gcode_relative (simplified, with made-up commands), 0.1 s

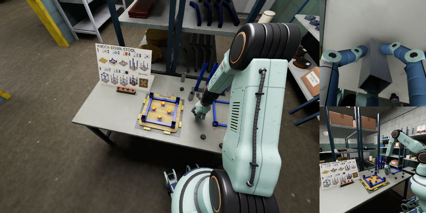R 382 -155 54, -1 0 -100, -51 -86 0, 26, tips 0 -18 145, 20 11 146, -19 10 146. Base. Camera 42 195 783, 54 -12 -84, -21 -98 0

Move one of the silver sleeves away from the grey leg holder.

G91 G1 X0.8 Y-0.2 Z-5.0 A0.1 B0.5 C0.0 S11.1
M100 (middle) 0.9 1.7 0.0
